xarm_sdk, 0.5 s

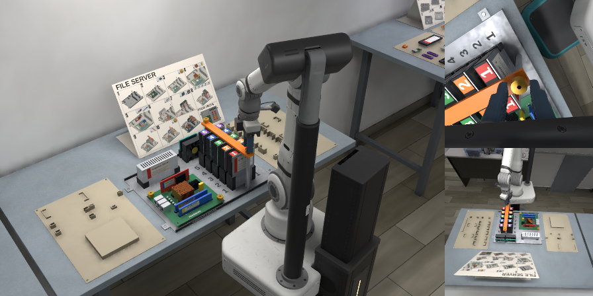R 319 -100 185, 0 0 -100, -85 53 0, 28. Base. Camera -610 945 1208, 57 -57 -59, -71 -70 -1
arm.set_servo_cartesian([319.5, -99.9, 185.1, -180.0, 0.1, -121.7])
arm.set_gripper_position(218)
base.move(0.0, 0.0, 0.0)

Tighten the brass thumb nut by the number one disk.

arm.set_servo_cartesian([313.9, -76.3, 270.1, -179.9, 0.1, -120.9])
arm.set_gripper_position(466)
base.move(0.1, 0.0, 0.0)
